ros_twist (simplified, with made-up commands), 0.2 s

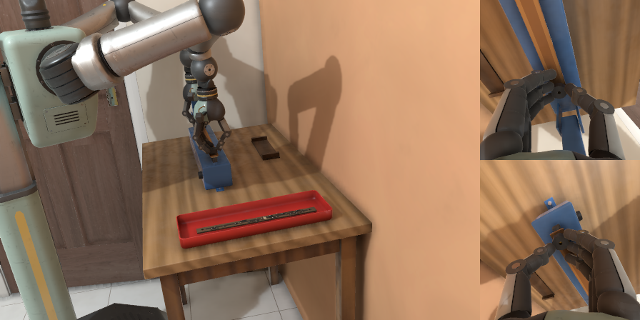R 434 -139 118, 0 0 -100, -75 66 0, 17, tips 0 -16 143, 23 15 146, 0 18 146, -23 14 145. L 511 114 118, 0 -1 -100, -76 65 0, 16, tips 0 17 144, 23 -15 145, 0 -17 146, -23 -15 146. Base. Camera -81 -1224 554, 45 81 -38, 85 -52 -9

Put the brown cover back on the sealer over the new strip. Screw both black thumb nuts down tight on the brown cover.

right_twist: {linear: {x: 0.002, y: -0.005, z: -0.001}, angular: {x: 0.00, y: 0.00, z: -0.64}}
right_gripper: {position: 0.001}
right_thumb: {thumb_x: 0.000, thumb_y: 0.019, thumb_z: -0.003}
right_index: {index_x: 0.000, index_y: -0.014, index_z: -0.004}
right_middle: {middle_x: 0.000, middle_y: -0.013, middle_z: -0.002}
right_ring: {ring_x: 0.000, ring_y: -0.019, ring_z: -0.002}
left_twist: {linear: {x: -0.003, y: 0.003, z: 0.001}, angular: {x: 0.00, y: 0.01, z: -0.65}}
left_gripper: {position: 0.000}
left_thumb: {thumb_x: 0.000, thumb_y: -0.029, thumb_z: -0.007}
left_index: {index_x: 0.000, index_y: 0.019, index_z: -0.002}
left_middle: {middle_x: 0.000, middle_y: 0.025, middle_z: -0.005}
left_ring: {ring_x: 0.000, ring_y: 0.023, ring_z: -0.005}
cmd_vel: {linear: {x: 0.000, y: 0.000}, angular: {z: 0.00}}
